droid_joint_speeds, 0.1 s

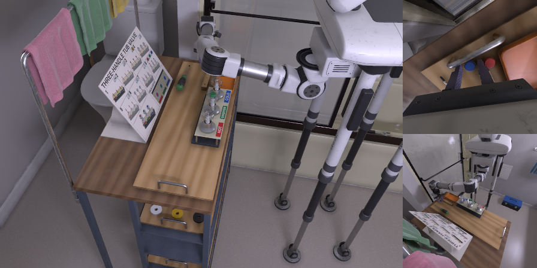R joints -1 103 99 96 78 81 25, 613 -382 32, 0 0 -100, -89 46 0, 35. Torso joints 596. Camera 663 1103 1096, -2 -69 -72, -100 1 2

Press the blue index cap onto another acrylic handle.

[0.00, 0.00, 0.00, 0.00, 0.00, 0.00, 0.00, 1.00, 0.000]
